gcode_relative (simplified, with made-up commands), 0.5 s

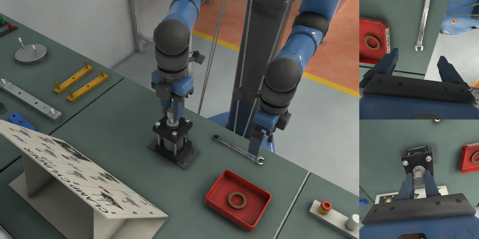R 545 39 1018, 4 0 -100, 0 100 0, 27. L 432 259 952, 0 0 -100, -100 0 0, 94. Base. Camera 977 389 1599, -54 -41 -74, -59 80 -1

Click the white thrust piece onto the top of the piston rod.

T1 G91 G1 X-0.1 Y-0.1 Z-5.9 A0.0 B0.0 C0.0 S0.4
